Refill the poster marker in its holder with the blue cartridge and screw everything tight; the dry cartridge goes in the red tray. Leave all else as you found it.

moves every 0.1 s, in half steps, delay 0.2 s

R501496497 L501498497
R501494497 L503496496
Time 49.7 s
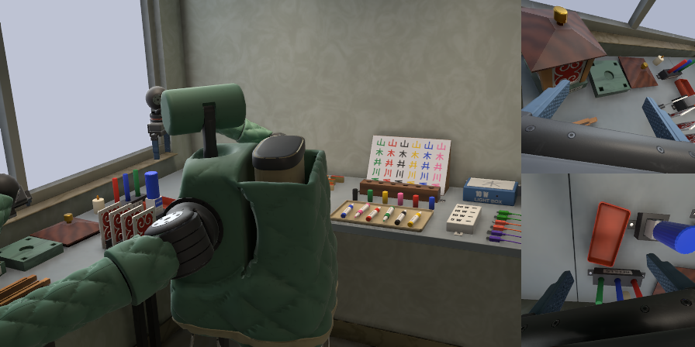C516 R398636788499600500481500402110e511636800 L310634638465552578583478552110e334658480

R501488497e495488503 L503490496e498496505
R503480496e495480503 L501480497e498486505
R503472496e495472503 L501472497e498478505
R503466496e495464503 L504466498e498472505
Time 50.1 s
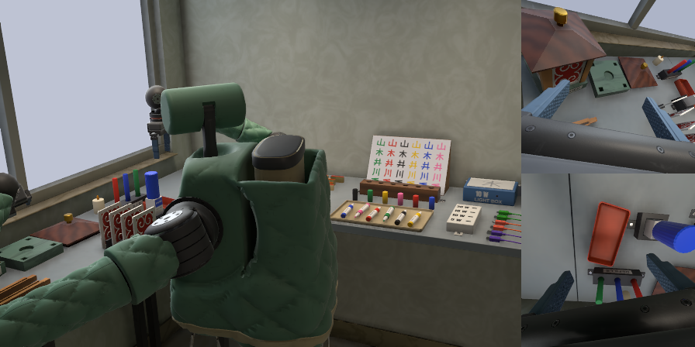C516 R398634788499600500481500402110e510634800 L310632638465552578583478552110e334656481

R501458497e495456503 L504460498e498464505
R501448497e495448503 L501450497e497454504
R502444499e491448504 L501446497e495452504
R501440497e486452504 L503442496e494452507
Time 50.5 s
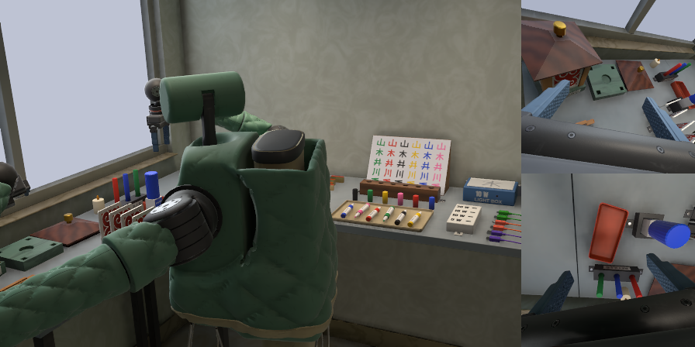C516 R398625788499600500481500402110e511626800 L310624638465552578583478552110e334647480

R501444497e488452503 L503444496e494456507
R503452496e493454503 L501452497e496460506
R504458498e495456503 L501458497e496464506
R504460498e495460503 L501462497e498468505
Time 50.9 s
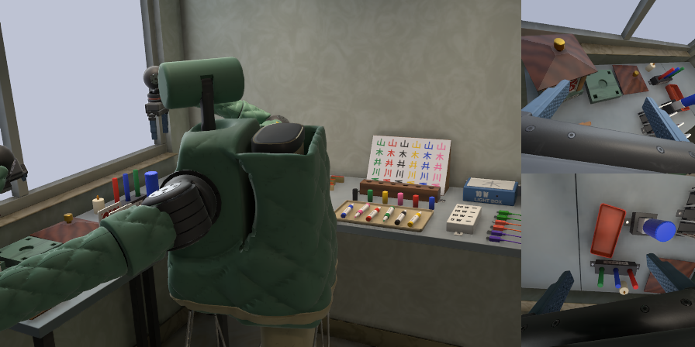C516 R398615788499600500481499402110e510617801 L310613638465552578583478552110e334637481

R503458496e493458503 L503458496e498466505
R501456497e495456503 L503456496e498462505
R501456497e493454503 L503456496e498460505
R503452496e493452503 L501454497e496458506
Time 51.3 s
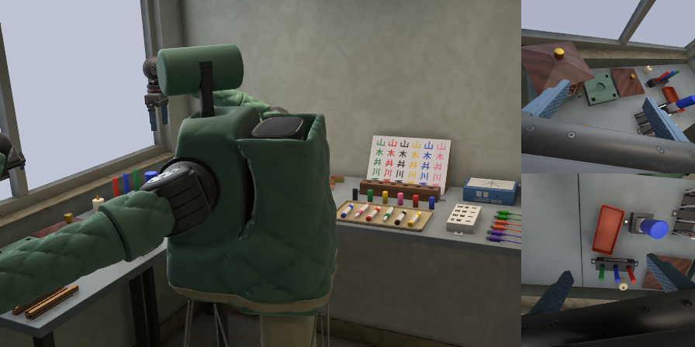C516 R398607788499600500481500402110e510611800 L310605638465552578583478552110e334631481

R503456496e493456503 L501458497e496464506
R503464496e493462503 L503464496e498470505
R501460497e492460502 L501462497e498468505
R501456497e493456503 L501456497e496462506
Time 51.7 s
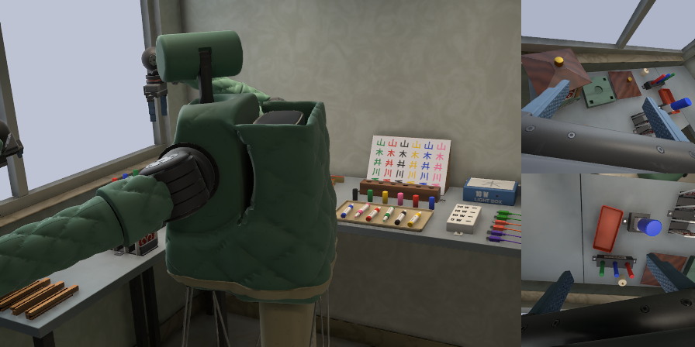C516 R398598788499600500481500402110e510600800 L310596638465552578583478552110e334621481

R503458496e493458503 L504458498e496464506
R503460496e493460503 L503460496e498466505
R503456496e493456503 L503456496e498464505
R501450497e493450503 L503452496e496458506
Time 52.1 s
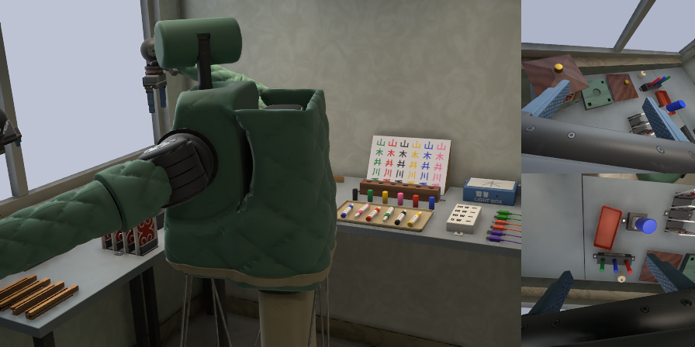C516 R398591788499600500481500402110e510594800 L310589638465552578583478552110e334614481

R503454496e493456503 L503458496e496462506
R503460496e492460502 L501460497e496466506
R501456497e492458502 L501456497e497464508
R501456497e493452503 L503456496e498460505
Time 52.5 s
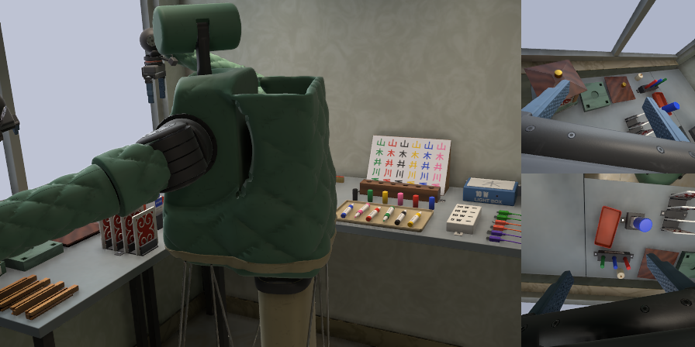C516 R398582788499600500481500402110e510585800 L310580638465552578583478552110e334606481

R503458496e495454503 L503458496e498462505
R503452496e493452503 L503454496e496460506
R503452496e493454503 L503456496e497462508
R503454496e490454502 L503454496e496460506
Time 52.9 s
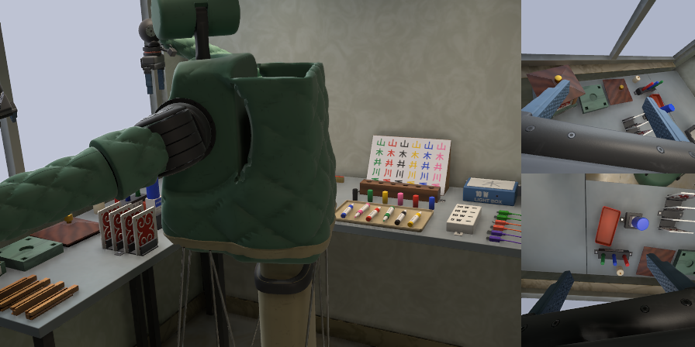C516 R398572788499600500481500402110e510574800 L310570638465552578583478552110e334595481

R501456497e493454503 L501456497e496462506
R501458497e493456503 L501458497e496464506
R503460496e493458503 L503462496e498466505
R503464496e496458502 L503466496e498468505
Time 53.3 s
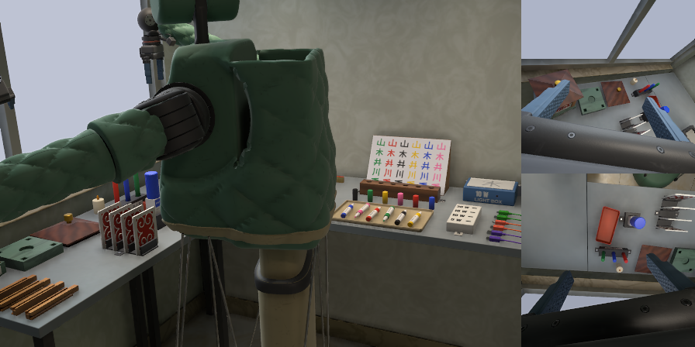C516 R398563788499600500481500402110e510565800 L310561638465552578583478552110e334586481

R503472496e496462502 L503472496e500476504
R503480496e495474503 L503480496e498486510
Le497494508
hold
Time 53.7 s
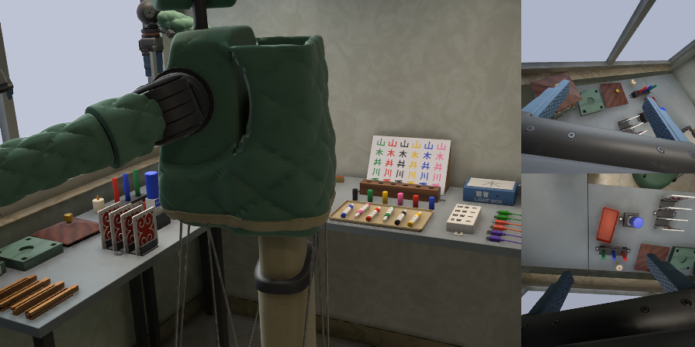C516 R398558788499600500481500402110e511559800 L310556638465552578583478552110e334581480

hold
hold
hold
hold
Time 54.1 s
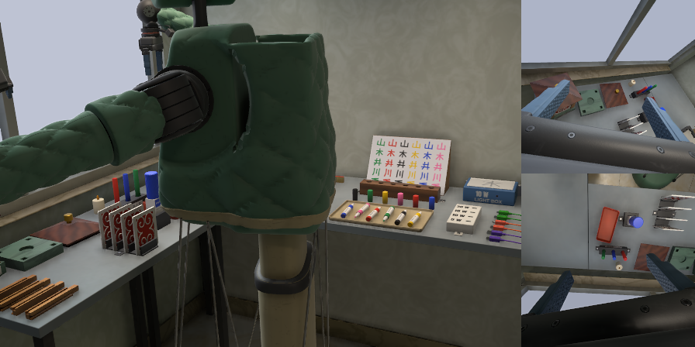C516 R398558788499600500481500402110e511558800 L310556638465552578583478552110e334580480

B500499497
B500498490
B499496480
B499495472
B498493464
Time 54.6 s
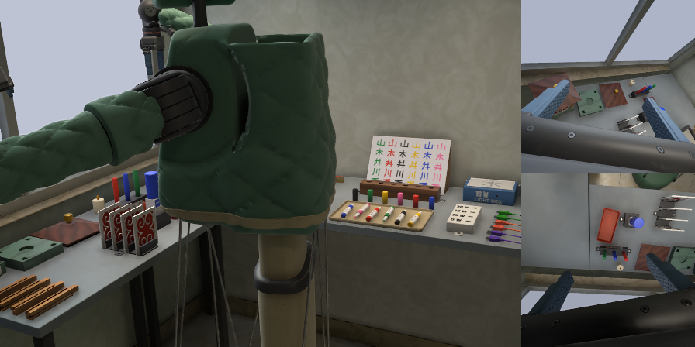C516 R401557789499600500479500402110e517558800 L311556641466552579584478550110e331580486

B498491455
B498490448
B497489440
B497488435
